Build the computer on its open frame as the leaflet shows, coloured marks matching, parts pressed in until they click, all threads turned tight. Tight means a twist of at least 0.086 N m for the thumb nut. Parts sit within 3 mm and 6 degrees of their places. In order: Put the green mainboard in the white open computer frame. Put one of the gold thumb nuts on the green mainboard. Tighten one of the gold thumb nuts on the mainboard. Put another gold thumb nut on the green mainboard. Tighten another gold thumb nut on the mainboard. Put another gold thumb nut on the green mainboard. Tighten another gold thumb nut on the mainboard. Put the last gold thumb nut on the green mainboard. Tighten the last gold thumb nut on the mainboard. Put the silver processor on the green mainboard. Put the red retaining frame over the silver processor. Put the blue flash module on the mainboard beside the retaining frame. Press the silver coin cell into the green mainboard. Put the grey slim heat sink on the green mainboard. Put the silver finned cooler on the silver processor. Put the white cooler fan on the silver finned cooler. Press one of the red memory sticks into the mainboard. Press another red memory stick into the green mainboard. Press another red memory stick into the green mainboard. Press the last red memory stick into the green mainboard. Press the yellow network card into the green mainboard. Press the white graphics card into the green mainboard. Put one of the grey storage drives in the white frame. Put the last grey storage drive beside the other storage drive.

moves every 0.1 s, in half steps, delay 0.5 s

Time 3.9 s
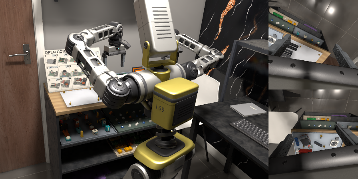C525 R564635634500600500426500433110e622602596 L479621577500600500426500433110e441575516

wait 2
R499502498
R498504496
R498508496498502501500
R497510495
R495512491497502499500
R495514489496502500500
R494516488496502502500
R495520487496504502500
R496522484496504500500
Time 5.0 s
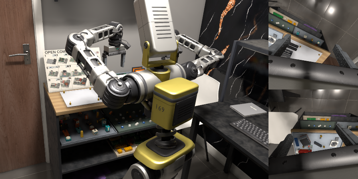C525 R564635633500600500426500433110e622603595 L479621577500600500426500433110e441575516

R495522482496504500500
R497520481496506500500
R499522480496506500500
R499522480494506501500e506508495
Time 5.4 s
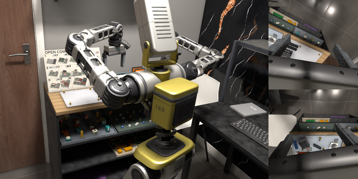C525 R563638631500600497425498434110e622603595 L479621577500600500426500433110e441575516

R500522478494508501500e508508494
R502522477496508500500e511496490 Le502498499
R502520477496508497500e509494491
R503522471494508496500e511488490 Le502500499
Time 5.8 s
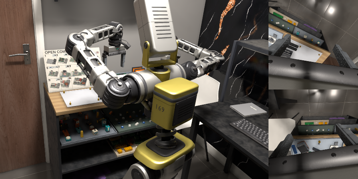C525 R562643628499600494422496437110e623605594 L479621577500600500426500433110e441575516

R505522470494510496500e510492488
R506522468494510496500e510490488
R504518473495508496500e509488491 Le500496500
R504514478498508496500e507488492 Le502498499
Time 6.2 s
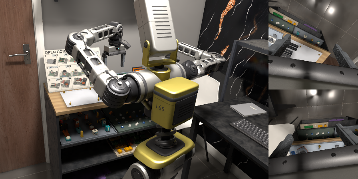C525 R562648623498600490419493442110e625607593 L479621577500600500426500433110e441574516

R506514477495508496500e505490493 Le500508500
R505510479495506496500e504490494
R505510479497504495500e502490495
R503510480498504496500e502488495
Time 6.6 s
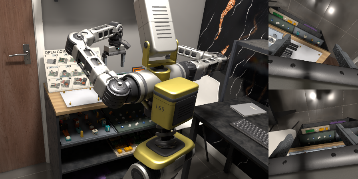C525 R563652618500599487415493447110e626605591 L479621577500600500426500433110e441574516

R503510480498506496500e502486495
R503506483497504495500e501484497
R503506485497502495500
R502506486498502496500
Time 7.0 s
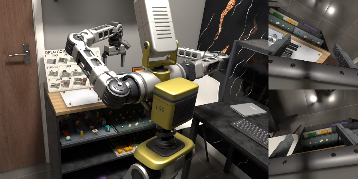C525 R564655613502599484412494452110e628603589 L479621577500600500426500433110e441575516

R501504488499504498500e499488498
R502504490498502496500e500488500
R502504490e498494501
R499502494e500496500
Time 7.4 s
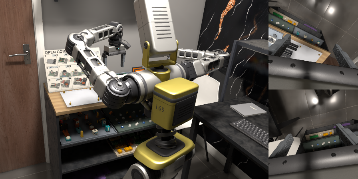C525 R565657608506598483410497456110e628600588 L479621577500600500426500433110e441575516

R500500496
hold
R502502499499502498500
hold
